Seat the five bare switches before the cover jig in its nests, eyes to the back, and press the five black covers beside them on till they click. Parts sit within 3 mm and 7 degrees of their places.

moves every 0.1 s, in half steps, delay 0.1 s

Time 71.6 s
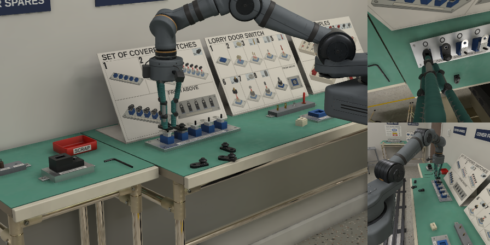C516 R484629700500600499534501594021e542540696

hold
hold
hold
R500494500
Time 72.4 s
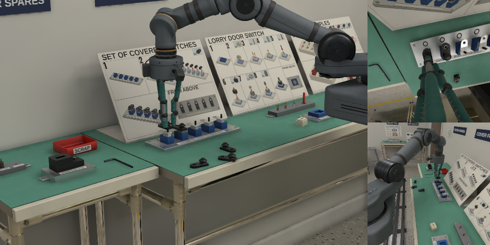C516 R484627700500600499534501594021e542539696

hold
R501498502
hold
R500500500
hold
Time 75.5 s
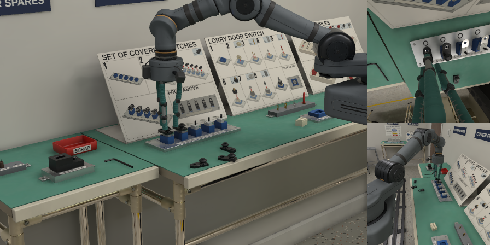C516 R486627698500600500527500596033e544536693

R548486413500426500500
R555498403502418499500
R561508401502412499500
R559512401499410498500
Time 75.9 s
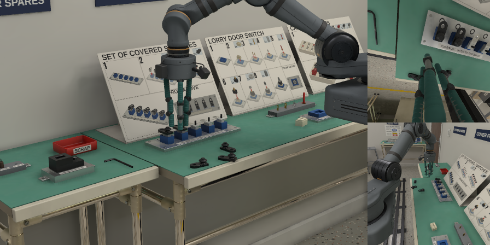C516 R496624678499600500470500595033e552525680

R556514406499414498500
R549516417501420497500
R534514443499442498500
R519512467499464498500
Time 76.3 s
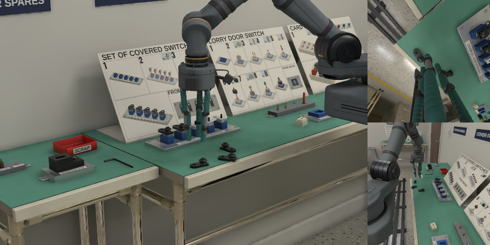C516 R507627660499600501423499564033e556522672

R508508487499484498500
hold
hold
hold
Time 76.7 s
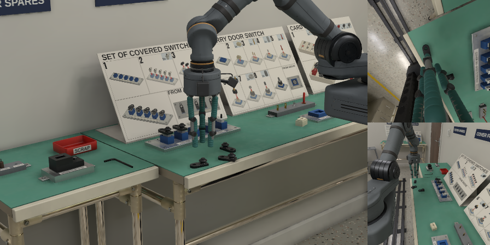C516 R509629656500600500413500550033e557522670

R500516500
R500534500
R500544500
R498542501
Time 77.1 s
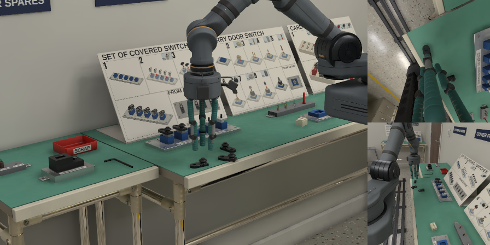C516 R509633656500600500414500550033e555524669

R500536500
R500526500
R500516500
R500508500
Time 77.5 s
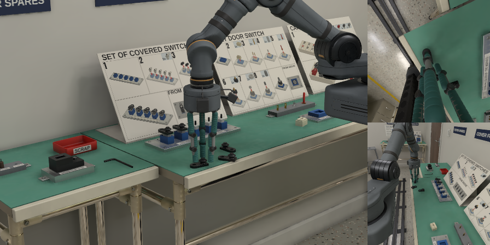C516 R509641656500600500414500550033e552528668

hold
hold
R500500500500500500467
hold
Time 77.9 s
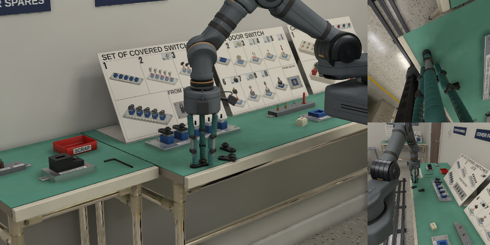C516 R509642656500600500414500551031e552529668

hold
hold
hold
hold
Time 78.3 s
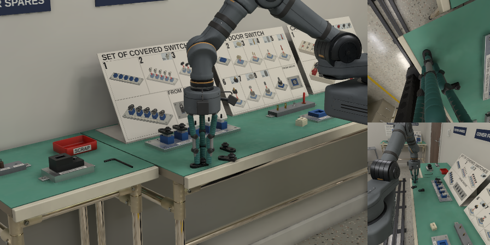C516 R509642656500600500414500551021e552529668

hold
hold
hold
hold
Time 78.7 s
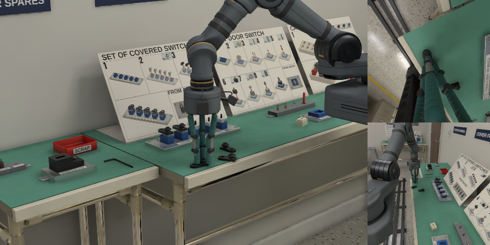C516 R509642656500600500414500551021e552529668

R501482502
R499462509500504500500
R499442536500522500500
R497432568500542500500
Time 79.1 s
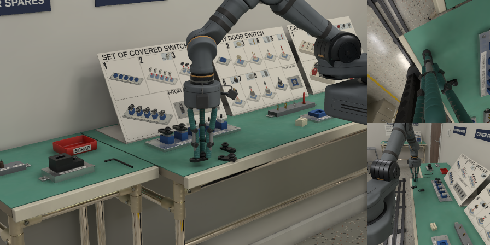C516 R509636657500600500415500553021e554526669

R494440594500558500500
R493456609499566498500
R492468618499572498500
R492476620500574500500
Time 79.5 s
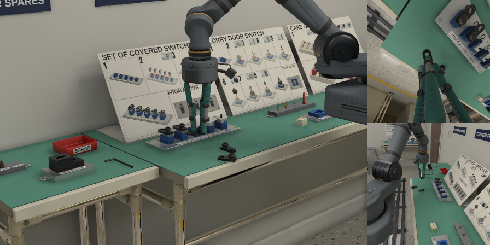C516 R508624679500600500447500585021e558519682

R492482620502574499500e501498556
R492488618502576499500e497506556
R492500612502576499500e493512557
R493510603500572500500
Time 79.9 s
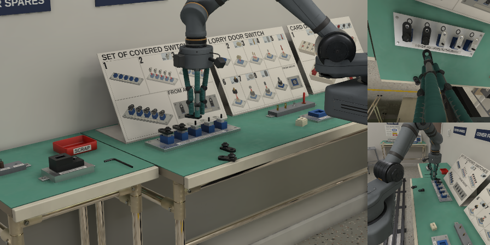C516 R506620705500600500503500600021e558518696

R495520571501550502500
R498526534503526501500
R499520509
R498510501
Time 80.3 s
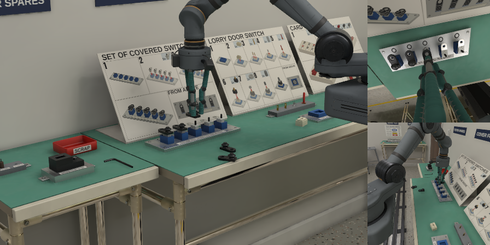C516 R506625718500600500535500594021e556522705

R500504500
hold
hold
hold
R499506498
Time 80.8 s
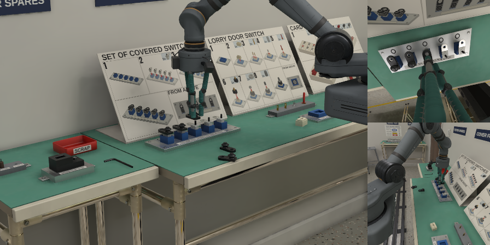C516 R506626718500600500534500594021e556522704

R499510498497500499500
R499512498
R500512500
R502512499
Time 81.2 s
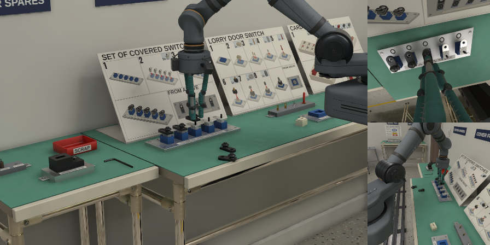C516 R506627718501600499534501594021e555523705

R502512499
R500508500
hold
hold
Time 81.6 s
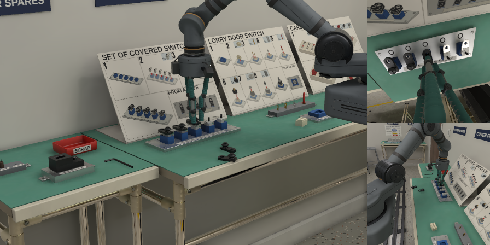C516 R506630717500600499534501594021e554524705

hold
R500506500
R500510500
R500512500
R500512500
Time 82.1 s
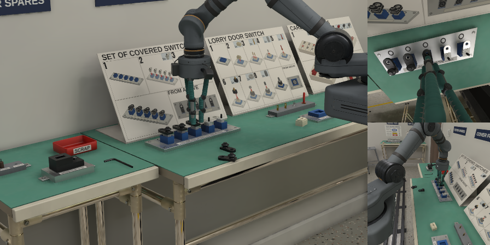C516 R506631718500600499534501594021e553524705

R500514500
R500514500
R500508500
R500500500500500500512
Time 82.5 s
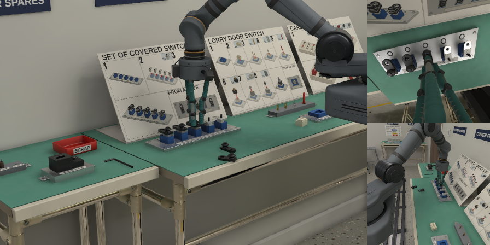C516 R506632718500600499534501594021e553525705

R500496500
R500494500
R500494500
hold
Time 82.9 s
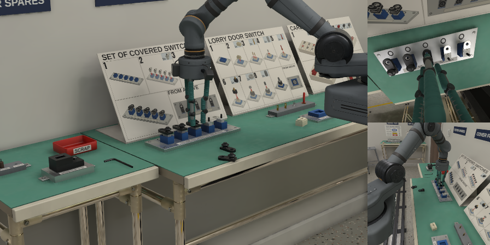C516 R506631718500600499534501594033e554524705

hold
R502482493
R509466482500496500500
R525466448500486500500
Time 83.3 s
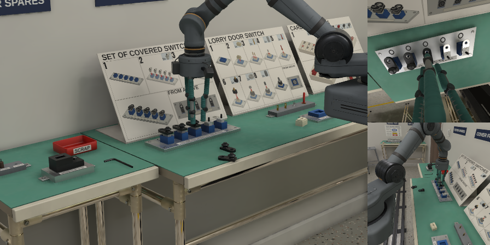C516 R506629717500600499534501594033e554523705

R540474414500476500500
R550488394502470499500
R553500389501470497500
R554508386499470498500
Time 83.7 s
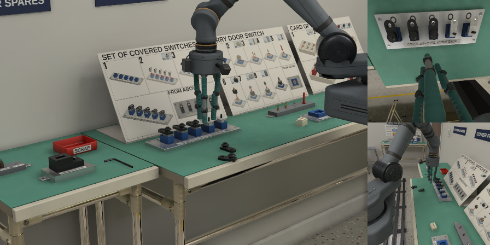C516 R517624694500600500513500599033e564514690

R553514389499468498500
R552516393500468500500
R548516401500470500500
R536514428499478498500
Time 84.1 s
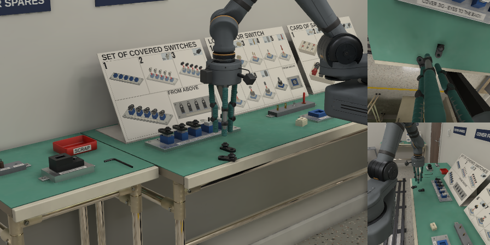C516 R526627673499600500492500600033e568512679

R520512458499486498500
R507508483
R503504495
hold
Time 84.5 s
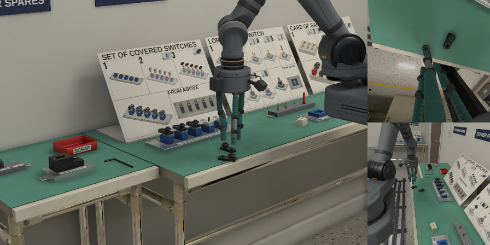C516 R530629665500600501483499599033e570512672

hold
R498516501
R498532501
R500540500
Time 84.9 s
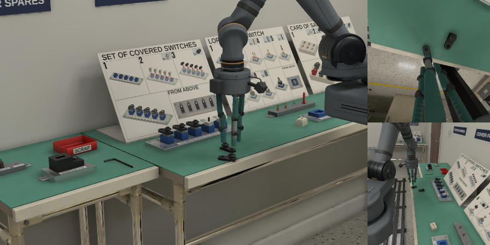C516 R530632665500600500483500599033e569512672

R500540500
R500534500
R500526500
R500516500
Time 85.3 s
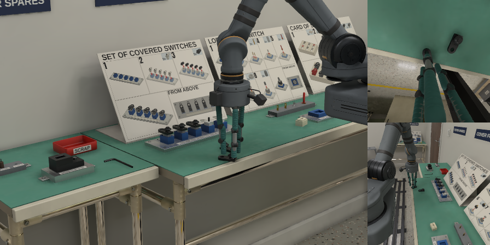C516 R530641665500600500483500599033e563517671

R500508500
hold
hold
R500500500500500500467
hold
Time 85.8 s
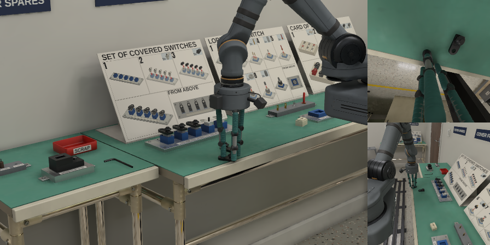C516 R530642665500600500483500599033e562518670

hold
hold
hold
hold
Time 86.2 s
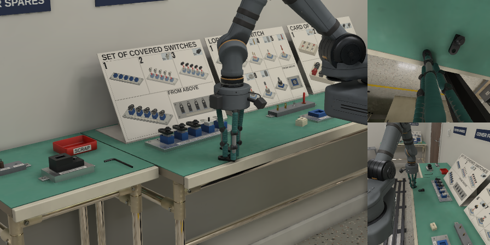C516 R530642665500600500483500599021e562518670

hold
hold
hold
hold
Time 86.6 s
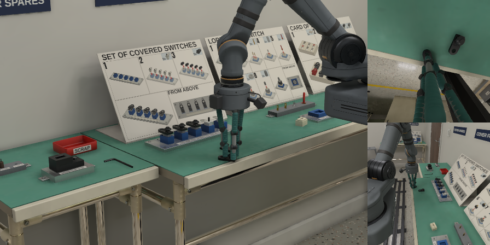C516 R530642665500600500483500599021e562518670

R501486502
R499468511
R491452538500508500500e528476527
R485444570500516500500e525476545
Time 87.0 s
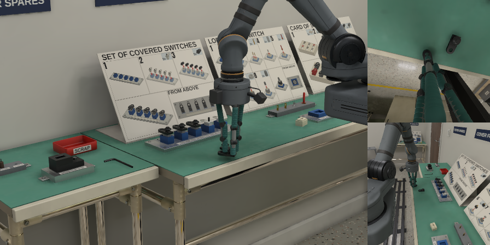C516 R530637667500600500484500599021e564516672

R477450593499522498500e515482560
R473462607499526498500
R473474614500526500500
R473478614500526500500
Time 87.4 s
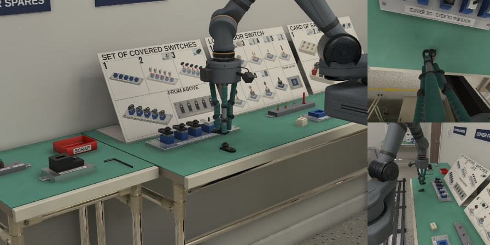C516 R524626691500600499503501600021e568512688

R476482615502528499500
R474486615502528499500
R474490609501528502500
R477498600501526502500
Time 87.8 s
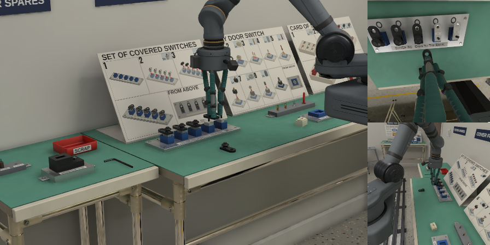C516 R520623713500600499522500598021e566513699

R483506573503520501500
R490514541502512499500
R495512516
R497508503
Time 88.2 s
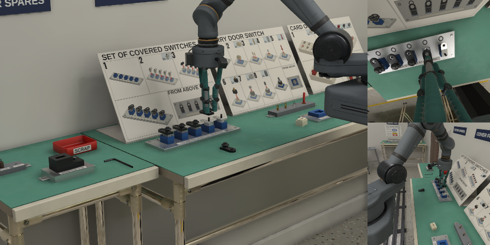C516 R517625726501600500534500594021e562517709

R500504500501500502500
hold
R499502498
hold
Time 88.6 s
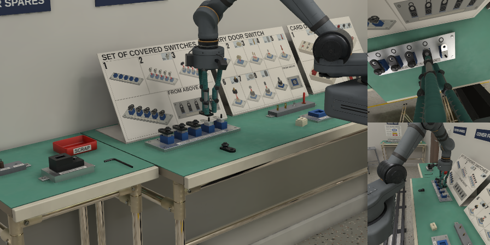C516 R517626727500600500534500594021e562517710

hold
hold
R503504501
R503508501
R503510501500502500500
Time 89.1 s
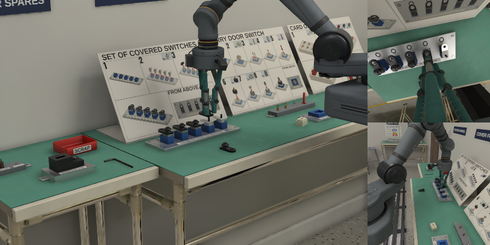C516 R517626727500600500534500594021e562517710

R500510500
R500512500
R500514500
hold
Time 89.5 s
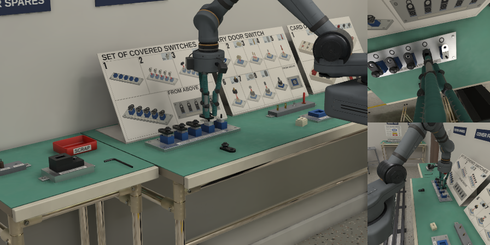C516 R517629727500600500535500594021e560519710

R500502500
hold
hold
R500506500
R500510500
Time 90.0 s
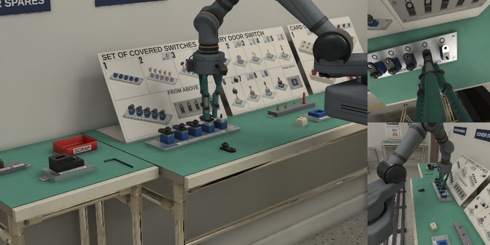C516 R517630727500600500535500594021e560519710

R500512500
R500512500
R500512500
R500512500
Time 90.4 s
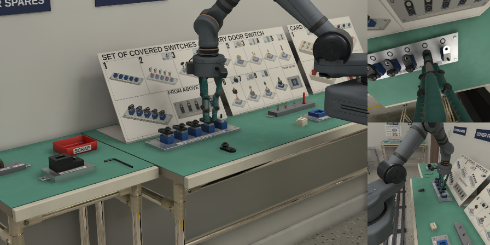C516 R517632727500600500535500594021e559520711

R500506500
R500498500499500498512
R500494500
R500492500
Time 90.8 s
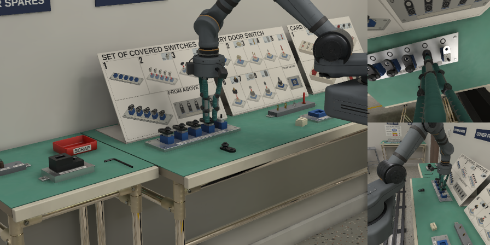C516 R517632727500600500535500594023e559520711

hold
hold
hold
hold
hold
